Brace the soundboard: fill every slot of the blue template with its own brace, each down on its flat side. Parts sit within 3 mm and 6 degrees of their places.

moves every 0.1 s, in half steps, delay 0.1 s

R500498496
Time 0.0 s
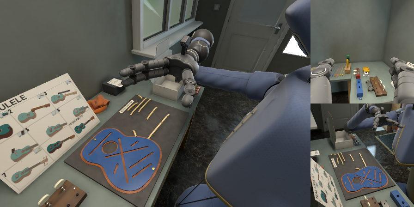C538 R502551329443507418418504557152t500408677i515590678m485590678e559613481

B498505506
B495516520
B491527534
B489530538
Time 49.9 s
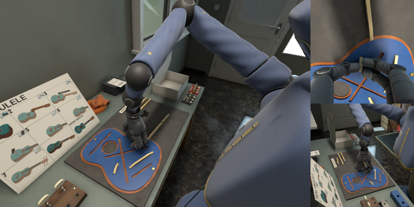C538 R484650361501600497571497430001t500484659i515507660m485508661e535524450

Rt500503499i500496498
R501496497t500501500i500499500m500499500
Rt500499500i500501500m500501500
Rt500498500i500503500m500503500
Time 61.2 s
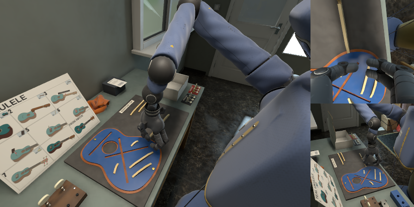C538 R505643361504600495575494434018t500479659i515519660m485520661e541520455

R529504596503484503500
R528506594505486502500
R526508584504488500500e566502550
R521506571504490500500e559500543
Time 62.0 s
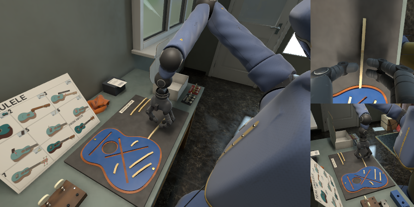C538 R514646391501600498585498447018t500479659i515519660m485520661e567521477

hold
hold
R501510497
R501522497t500504500i500496500m500495499
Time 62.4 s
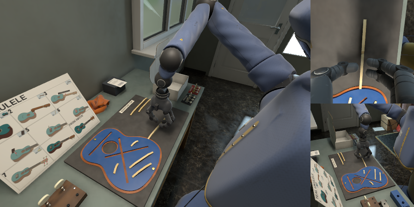C538 R514646392501600499585498447018t500479659i515519660m485520661e567520477

R501524497i500495500m500494499
R502518499t500504500
Rt500504500i500495500m500495500
R501502497i500495500m500495500
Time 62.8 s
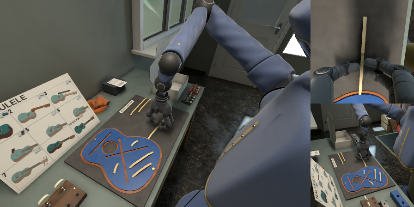C538 R514651392501600498585498447008t500483659i515514660m485514660e565524478

Rt500504500i500495500m500495500
Rt500504500i500495500m500495500
Rt500504500i500496500
Rt500501499i500499499m500499499
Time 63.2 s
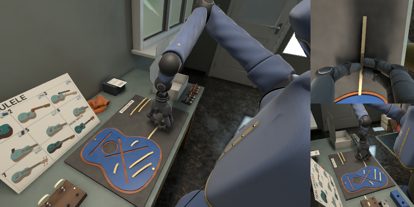C538 R514651392501600499585498447001t500487660i515510661m485510661e565524478

Rt500502497i500498498m500498498
hold
R501494497t500504498i500496499m500496499
R501478497
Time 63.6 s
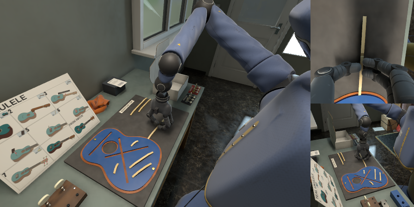C538 R514651392501600499585498447001t500486659i515510660m485510660e565524478

R498462496
R494462490502496499500
R486470478502492499500e491478482
R471480460500482500500e470482469
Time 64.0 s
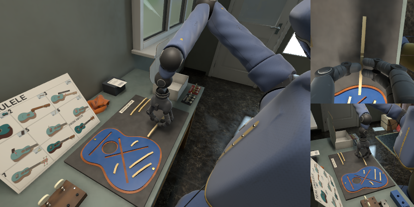C538 R513645391501600499586499449001t500486659i515509661m485509661e566520477

R457486444500474500500e451490460
R447490429500466500500e435492447
R442490422499462498500e431492438
R439492419500460500500e431492433
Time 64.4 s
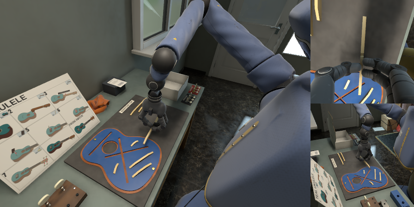C538 R504642379502600499595498468001t500486659i515509661m485509661e556517467

R439494419500460500500e433496432
R439498419498460501500e434500430
R438500418498460501500
R438504418499460503500
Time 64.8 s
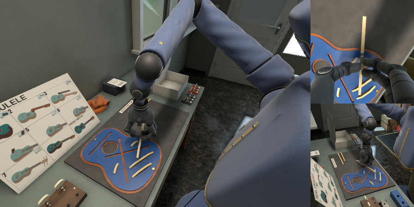C538 R489642360503600499600497501001t500486659i515509661m485509661e538515447

R439506419499462503500
R444508428500464500500
R455508438500470500500e461502436
R468512455499478503500
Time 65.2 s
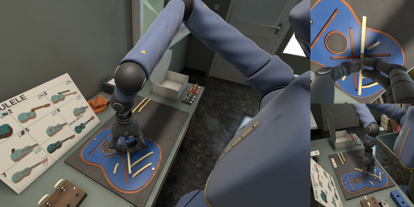C538 R477644345503600499596497526001t500486659i515509661m485509661e526515431

R480516472499486503500
R491518489
R498520496
R502512499
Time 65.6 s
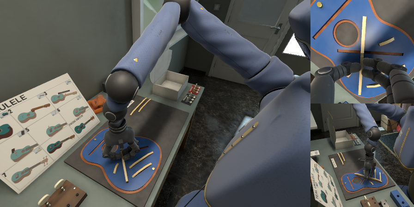C538 R474647341503600499595498533001t500486659i515509661m485509661e523517427

hold
hold
hold
hold
hold
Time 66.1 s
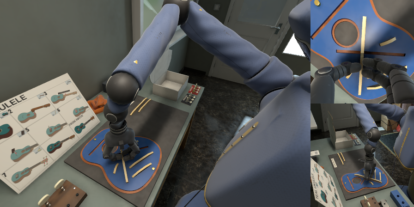C538 R474648341502600499595498532001t500486659i515509661m485509661e523518428

R502498499
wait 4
R502500499501500502500
R502502499
R502502499
hold
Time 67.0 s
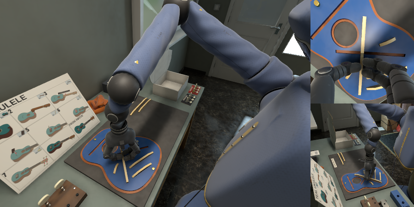C538 R474649341501600499595499532001t500486659i515509661m485509661e523518428

R500502500
hold
R501502497
hold
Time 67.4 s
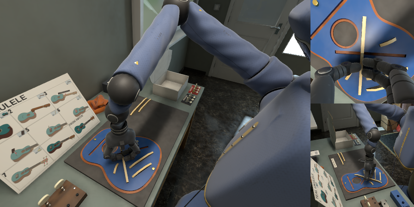C538 R474649341501600499595499532001t500486659i515509661m485509661e523519428

R501502497
hold
R501502497
hold
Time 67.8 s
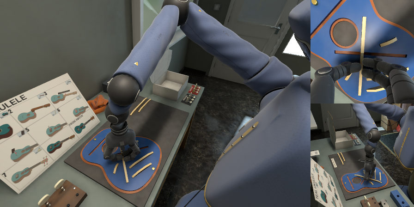C538 R474650341501600499595499532001t500486659i515509661m485509661e523519428

R501502497
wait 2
Rt500503498i500498498m500497498
R502498499t500501499i500499499m500499499
Rt500499500i500501500m500501500
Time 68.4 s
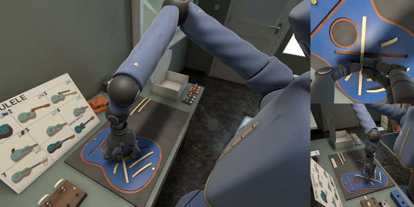C538 R474650341501600499595499532001t500486659i515509661m485509661e523520428

Rt500498500i500502500m500502500
R499498498t500496500i500504500m500504500
Rt500493500i500509500m500509500
Rt500495500i500509500m500509500
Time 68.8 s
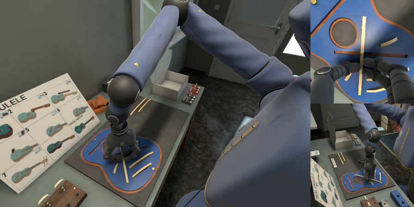C538 R474650341501600499595499532005t500484659i515511660m485511661e523520428

Ri500506500
hold
hold
R501486497t500500499
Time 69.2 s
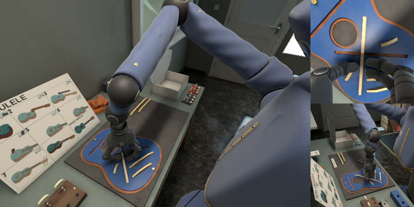C538 R474650341501600499595499532018t500479659i515519660m485520661e523520428

R502474499m500500499
R504472509501502502500
R505480524501506502500
R512486549501512502500
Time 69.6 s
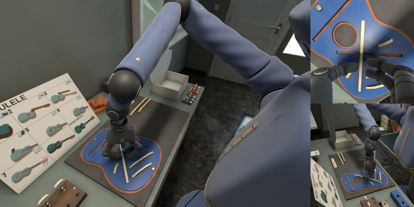C538 R475646343501600499595500531018t500479658i515519660m485520660e524517429

R515488574501518502500
R519488594502522504500
R522488606502526504500e561492581
R526488610502528504500e568492580
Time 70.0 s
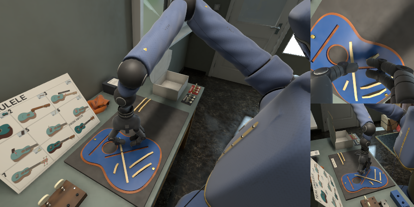C538 R478644363498600500599502515018t500479658i515519660m485520660e536515445

R524490609502528504500e570498579
R522492610502528506500e571504577
R522494610502526504500e571504572
R522498610502526504500
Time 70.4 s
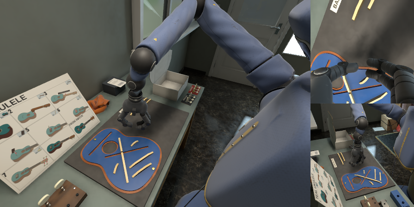C538 R483643384495600501600505497018t500479658i515519660m485520660e548515458

R524500609502528504500
R524504609502528506500
R521504608502528506500e576514557
R523506607502526504500e576514553
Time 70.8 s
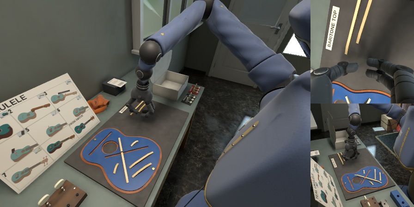C538 R488644411492600503596509475018t500479658i515519660m485520660e568518476

R522506606502526504500e575518551
R521506597502524504500e569520547
R517506584502522504500e560520540
R511504558502516504500e542516528
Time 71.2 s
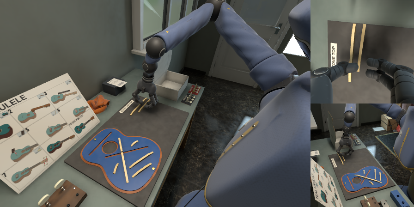C538 R492645432490599504590511458018t500479658i515519660m485520660e583521486

R507502534501510502500e526510515
R503500514
hold
hold
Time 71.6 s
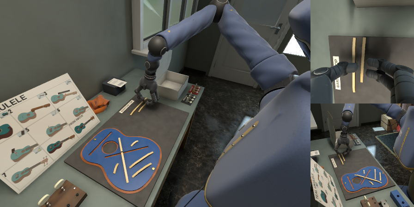C538 R493646437489599505588512454018t500479658i515519660m485520660e587522488

hold
hold
hold
R498496496
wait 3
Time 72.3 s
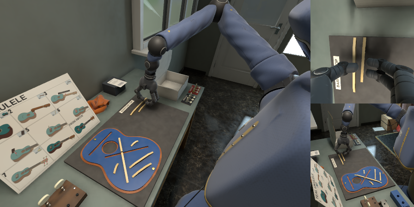C538 R493646436489599505588512454018t500479658i515519660m485520660e586522488

R501512497
R502524495501500502500t500504500i500495499m500496500
R502526495t500505500m500495500
R501518497i500495499
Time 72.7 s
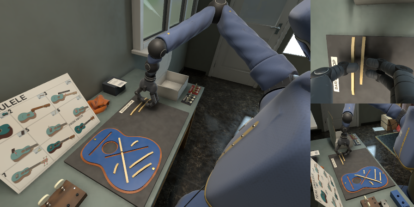C538 R493650436488599505588513454012t500482658i515516660m485517660e586525489

Rt500503500i500495500m500495500
R499500498t500503500m500495500
Rt500503500i500496500m500495500
Rt500504500i500495500m500495500
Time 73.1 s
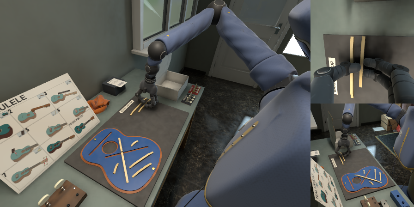C538 R493651436488599505588513454004t500485658i515512660m485512660e585526489

Rt500504500m500495500
R501498497t500500499i500500499m500500499
Rt500502497i500499498m500499498
Rt500503497m500498498
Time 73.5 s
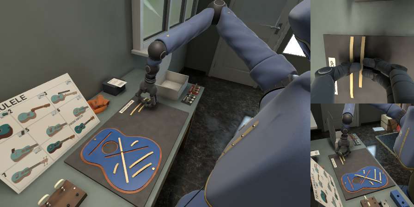C538 R493651436488599505588513454001t500486659i515510660m485510660e585526489

R501494497m500498499
R501476497i500498499
R498460496
R493458488
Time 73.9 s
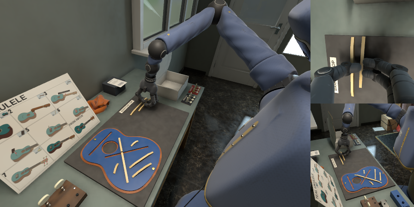C538 R493647436488599505588513454001t500486658i515510659m485510660e586524489

R486468476
R474480457e462484477
R464486439e443486467
R453488422e429490460
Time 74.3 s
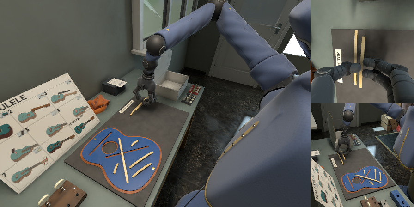C538 R489643430488599505588513454001t500486658i515510659m485510660e583521486

R445488414500498500500e423494454
R444488411e420496449
R445490408e421498446
R445492408e423500445
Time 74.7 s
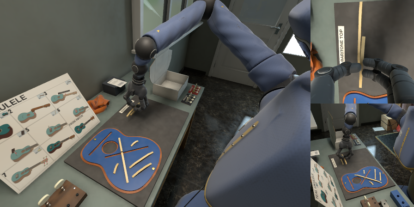C538 R478641412489599505588512455001t500486658i515510659m485510660e566518475

R444494411e424502443
R443496409501498502500e425506440
R443500409e426508437
R445504410e430510436
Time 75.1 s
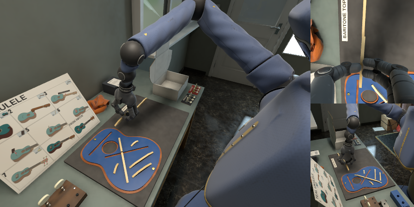C538 R466640394489599505589513456001t500486658i515510659m485510660e549517462

R445504408e431512433
R444506411e432516429
R444506413e437516431
R449508419e445516434
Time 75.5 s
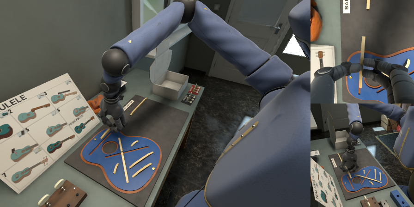C538 R453642375489599506589512456001t500486658i515510659m485510660e534519446

R458508431499498503500
R470512449
R483516470
R492520486
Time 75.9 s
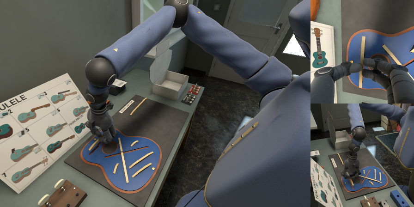C538 R445645362488599505589513456001t500486658i515510659m485510660e523523433

R498520494
R502512499
hold
R502498499
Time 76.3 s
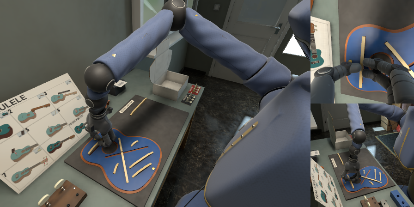C538 R445648361488599505589513456001t500486658i515510659m485510660e522525433

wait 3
R502498499
R503498501
hold
hold
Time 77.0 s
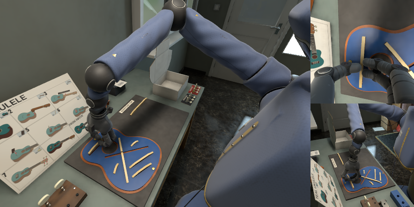C538 R445648362488599505589513456001t500486658i515510659m485510660e523525433

hold
R499500498500500496500
R497502497497500488500
R497504497497500486500
R500504496
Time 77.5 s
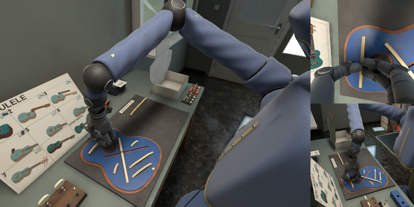C538 R445648362492600504589509456001t500486658i515510659m485510660e522526432

R501504497499500498500
R502502499
R502502499
hold
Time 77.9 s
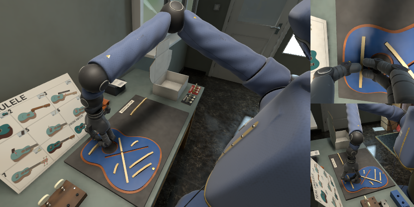C538 R445650361495600503590506456001t500486658i515510659m485510660e521527432

R501500497
R501502497
hold
R501502497
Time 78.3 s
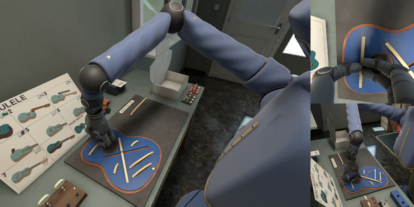C538 R445650361495600503590506456001t500486658i515510659m485510660e520527432

hold
R502502499
hold
hold
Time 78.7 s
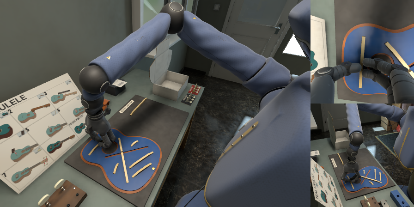C538 R445651361495600503590506456001t500486659i515510660m485510660e520528432

hold
R501498497t500502500i500499500m500499500
Rt500500501i500499500m500499500
Rt500498500i500502500m500502500
Rt500497500i500503500m500503500
Rt500495500i500505500m500505500
Rt500495500i500508500m500508500
Rt500496500
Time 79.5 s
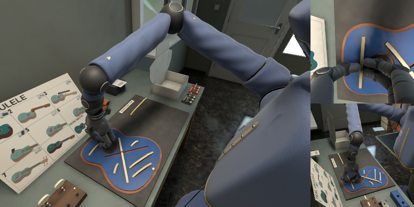C538 R445651361495600503590506456009t500482659i515514660m485514660e520528432

hold
R499494498
R501484497
R503474501
